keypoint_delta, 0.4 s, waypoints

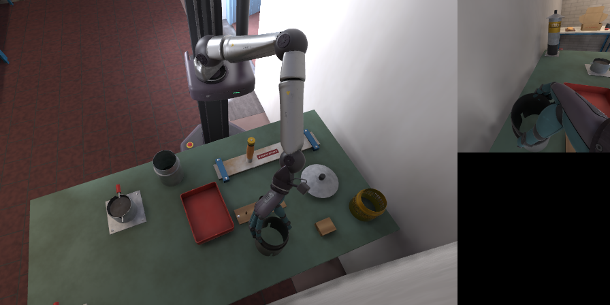R 126 830 207, 23 77 -60, -93 0 -36, 88, tips 15 -8 124, 21 95 125, 4 96 125, -13 99 122, -28 87 109. Base. Camera 987, -1 86 52, 100 2 0

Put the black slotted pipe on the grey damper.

R393460521492500503525500503t500535503i499477500m500487500r501494501l500498501 B500500500
